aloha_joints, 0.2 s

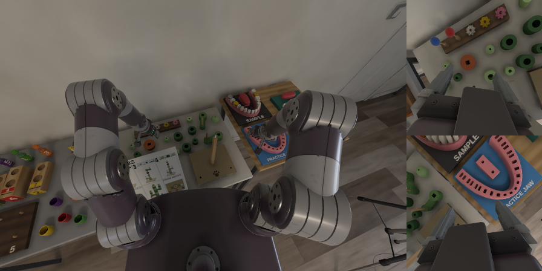R joints 20 -8 64 98 -34 0 34, 411 -321 236, 40 -15 -90, -35 -94 0, 94. L joints 8 28 31 97 -28 3 -3, 505 257 195, 35 7 -93, -35 -92 -20, 94. Torso joints 746. Base. Head -4 57. Camera 12 -6 888, 55 -4 -84, -7 -100 0
[0.141, 0.497, 0.544, 1.692, -0.486, 0.050, -0.053, 1.00, 0.358, -0.139, 1.112, 1.719, -0.601, 0.004, 0.598, 1.00, 0.746, 0.000, 0.000, 0.000, -0.074, 0.990]

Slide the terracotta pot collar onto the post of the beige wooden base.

[0.220, 0.741, 0.273, 1.802, -0.704, -0.161, 0.013, 1.00, 0.357, -0.140, 1.114, 1.717, -0.600, 0.006, 0.599, 1.00, 0.745, 0.000, 0.000, 0.000, -0.074, 0.990]
